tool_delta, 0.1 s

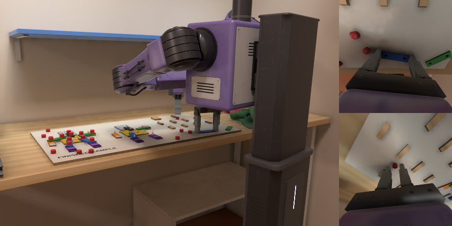R 44 272 1417, 0 100 0, -4 0 -100, 24. L 155 300 1186, 0 100 0, 92 0 40, 75. Base. Camera 321, 0 19 98, 100 -1 0

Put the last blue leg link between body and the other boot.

R500500500 L500500500500500500486
